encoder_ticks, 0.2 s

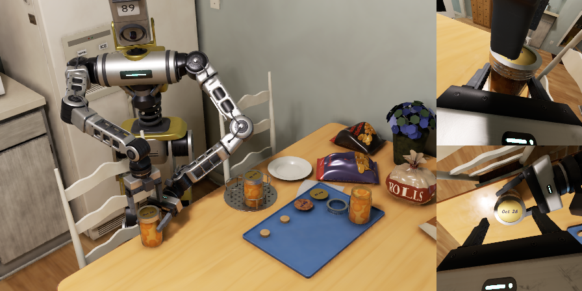R joints 87 -6 -106 53 -83 75 -162, 506 55 160, 0 0 -100, -65 76 0, 92. L joints 42 36 -92 91 -54 -35 -65, 507 55 75, 83 -49 -27, -50 -86 0, 75. Torso joints 473. Base. Camera 1858 373 1148, -87 -4 -50, -2 100 -6
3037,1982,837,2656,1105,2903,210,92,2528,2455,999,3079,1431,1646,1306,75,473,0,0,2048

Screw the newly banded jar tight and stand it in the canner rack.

3022,1978,833,2649,1097,2893,159,92,2529,2457,999,3082,1433,1644,1303,67,473,0,0,2048
